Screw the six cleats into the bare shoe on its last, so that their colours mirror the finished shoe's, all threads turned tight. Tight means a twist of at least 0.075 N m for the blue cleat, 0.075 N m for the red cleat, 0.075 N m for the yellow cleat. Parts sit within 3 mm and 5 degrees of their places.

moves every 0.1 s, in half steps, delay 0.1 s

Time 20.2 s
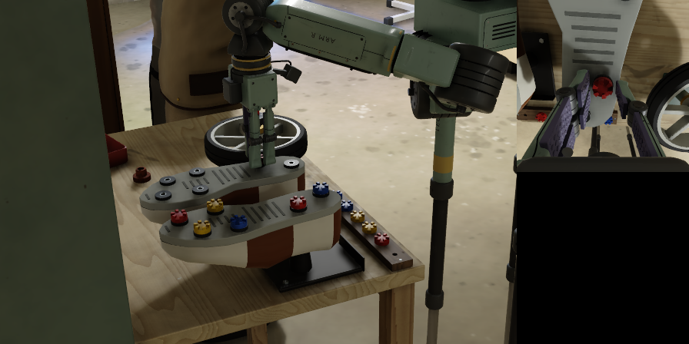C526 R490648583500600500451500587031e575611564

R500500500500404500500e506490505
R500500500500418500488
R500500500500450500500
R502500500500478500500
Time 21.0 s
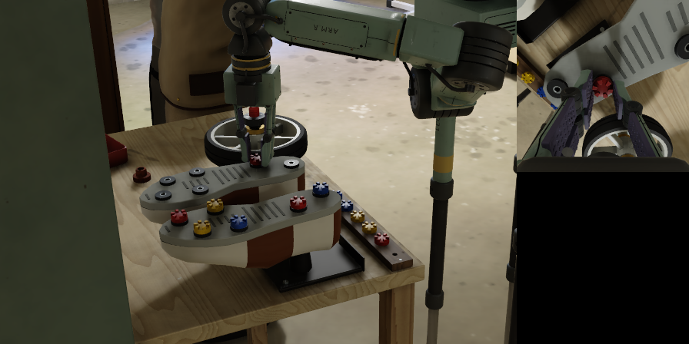C526 R490648583500600500403500525023e577606567

R500500500500506500500
R500500500500532500500
R500500500500562500500
R500500500500590500500
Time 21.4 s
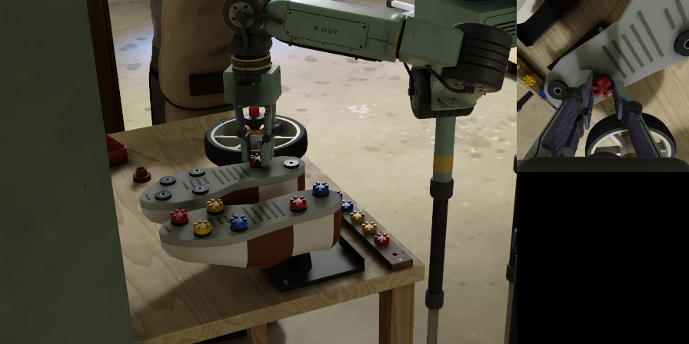C526 R490648583500600500406500533023e577607566

R500500500500604500500
R500500500500598500500
R500500500500586500500
R500500500500570500500
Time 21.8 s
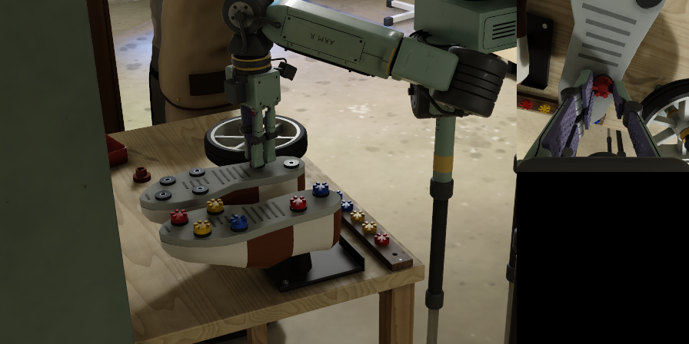C526 R490648583500600500448500585023e573615563

R500500500500558500500
R500500500500546500500
R500500500500534500500e496508498
R500500500500520500500
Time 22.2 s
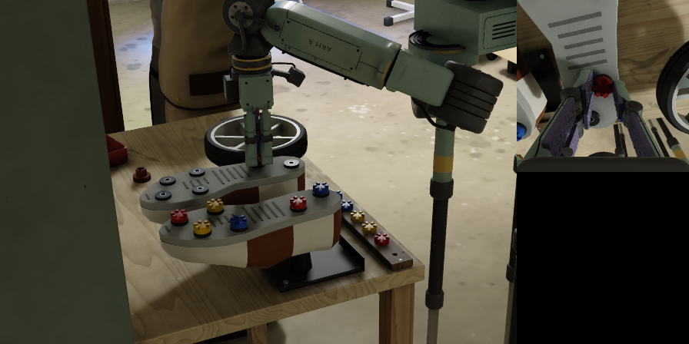C526 R490648583500600499491500600023e571620561

R500500500
hold
hold
R500500500500502500510
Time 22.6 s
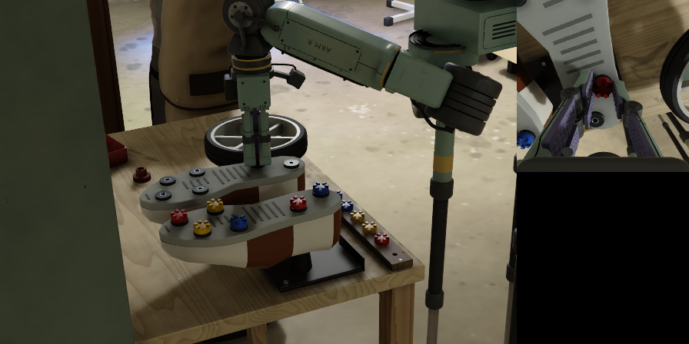C526 R490648583500600500496500600023e571620561

R500500500500500500508
hold
hold
R500494500500490500505
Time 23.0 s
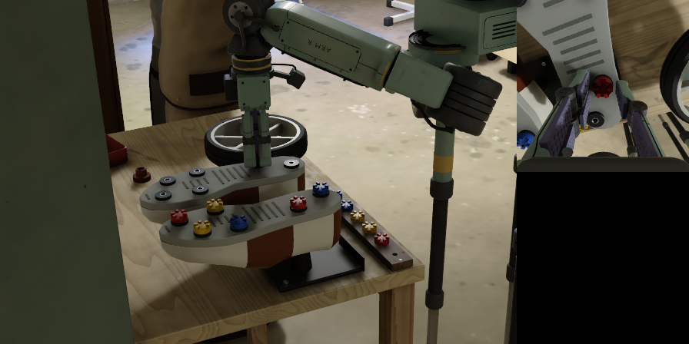C526 R490648583500600500496500600031e571620561

R500484500500468500500
R504476498502442500500
R508468497502416500500e520452516
R521468490500400500500e536446520
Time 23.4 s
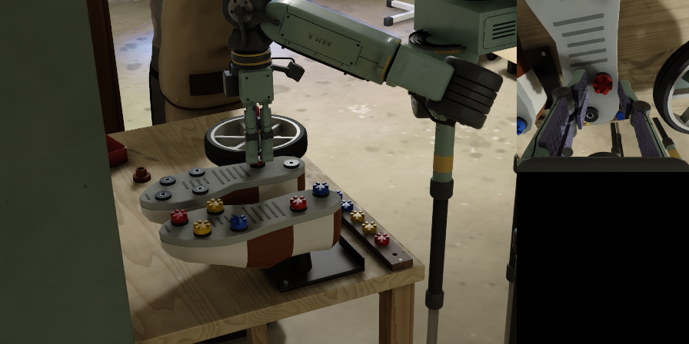C526 R490645583500600500474500597036e572617562

R536474484500394500500e552450520
R551484477500394500500e566458519
R559492472500392500500e571474514
R564498471500392500500e566504501
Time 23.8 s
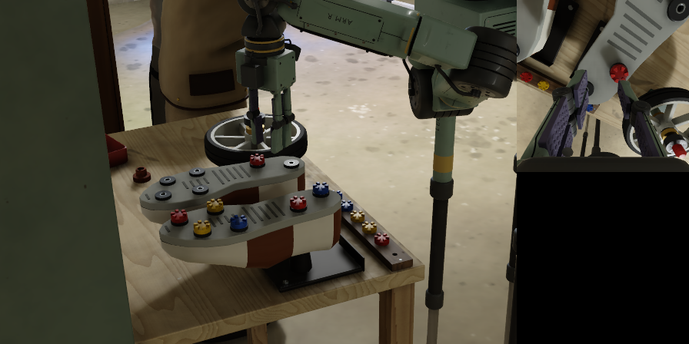C526 R497639580500600500416500554036e582607566

R562500470502396500500e557524494
R564500471502392500500e559522498
R566500471500392498500e558518502
R566500471500392498500e560514506
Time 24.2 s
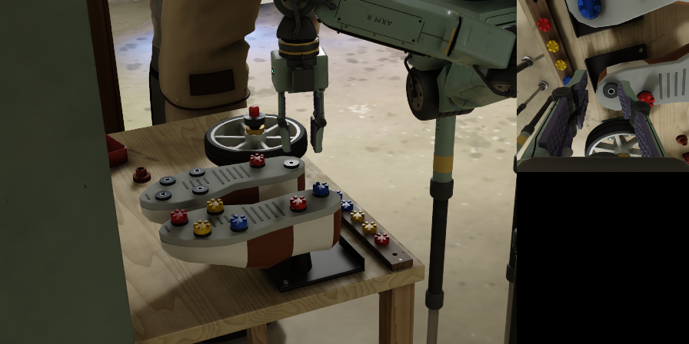C526 R512639573499600500405499469036e599610567

R564500471500394498500e559510510
R566502469500392500500e561508515
R564502471500392500500e562506519
R561512472500394500500e560504523
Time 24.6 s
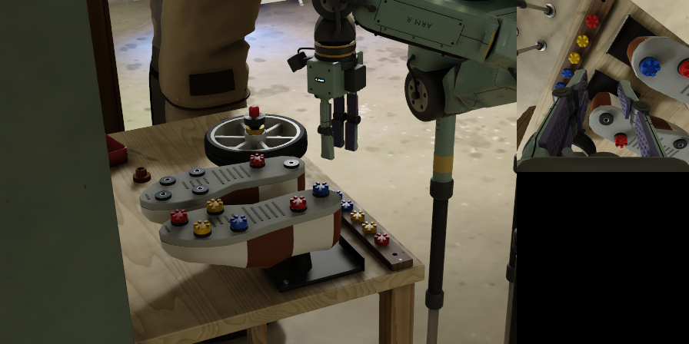C526 R524639567499600500445500416036e609611569

R557526474500394498500e559498529
R547542479502394498500e554500526
R538554484500392500500e546508521
R526562487500392500500e536510516
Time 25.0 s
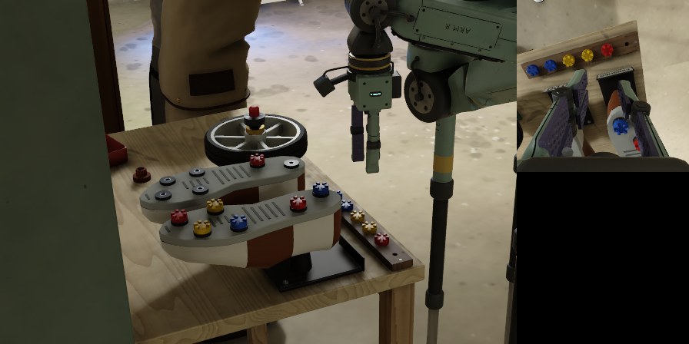C526 R536644562500600500519500402036e621612574

R517564492500392500500e527508513
R509562495500392500500e519498514
R504558498500392500500e514512503
R502550500500394500500e508506503
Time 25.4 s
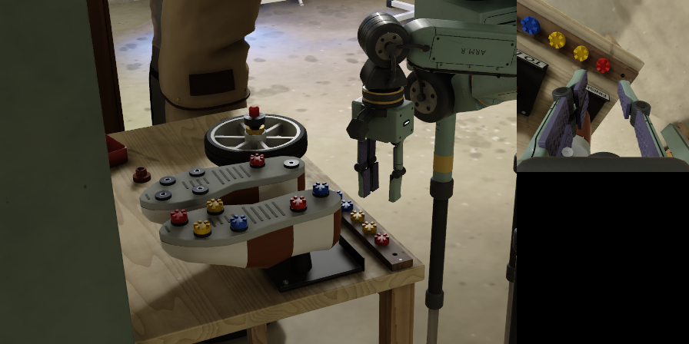C526 R540658560500600500583500444036e627613577

R500544500500392500500e506502503
R500536500500406500500e504508498
R500532500500424500500e504508498
R500528500500452500500e504502500
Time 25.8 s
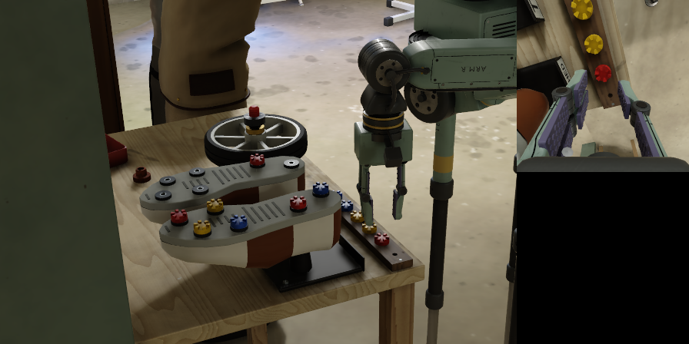C526 R540667560500600500599500514036e629615577

R500520500500478500500
R500512500
R500506500
hold
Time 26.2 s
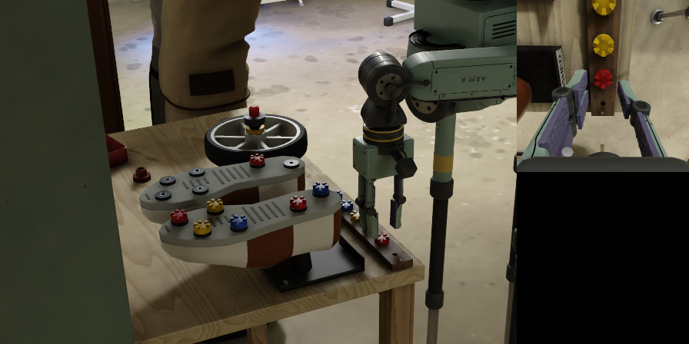C526 R540672560500600500593500536036e629615577

hold
R500510502
R500518502500498500500
R500522502
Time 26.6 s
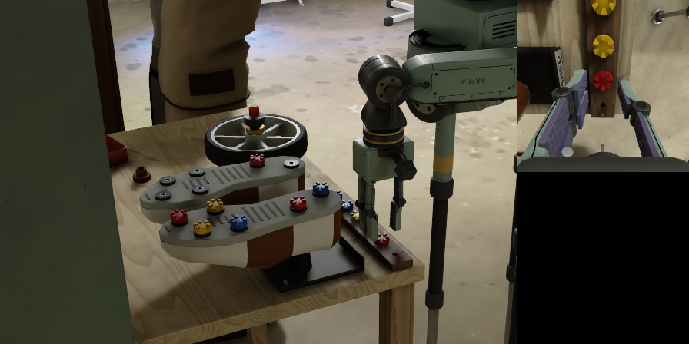C526 R540673560500600500593500535036e629616577

R500520502500500500496
R500514502
R500510500500500500484
R500506500500496500500
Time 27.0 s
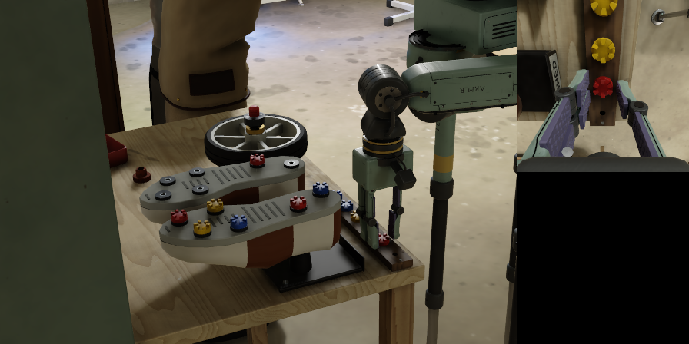C526 R540677561500600500593500536031e629617577

R500502500500494500500
hold
hold
R500478500500500500494
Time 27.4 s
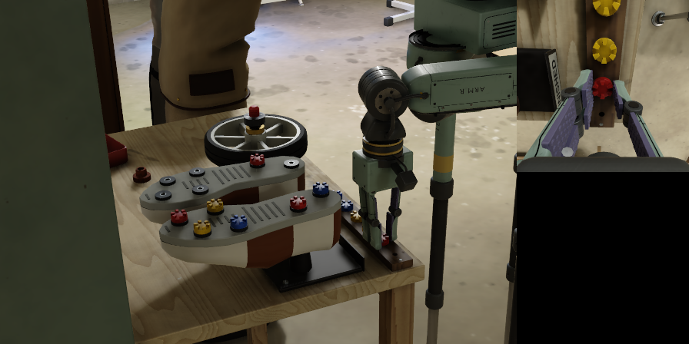C526 R540677561500600500592500538023e629617577

R500450500
R500420500e497476510
R500398502500498500500e490490499
R494384499500494500500e481490492
